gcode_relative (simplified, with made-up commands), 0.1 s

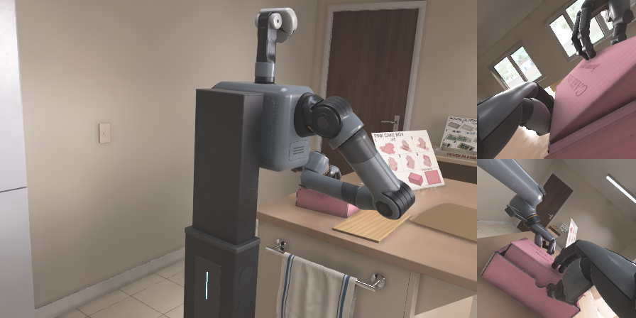R 446 -34 104, 41 7 -91, 90 11 41, 32, tips 17 25 123, 26 73 125, 6 75 125, -15 71 121. L 594 10 39, -3 -51 -86, -17 85 -49, 0, tips 16 -42 123, 24 -53 125, 6 -51 124, -13 -41 61. Base. Camera -1009 -811 557, 74 63 -22, 65 -75 5

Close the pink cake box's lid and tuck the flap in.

T1 G91 G1 X-1.3 Y0.3 Z-0.5 A-0.3 B2.8 C0.0 S43.3
T1 M100 (thumb) -0.1 5.0 0.2
T1 M100 (index) -0.9 -6.5 0.0
T1 M100 (middle) 0.0 -5.2 0.0
T1 M100 (ring) 1.0 -6.5 0.0
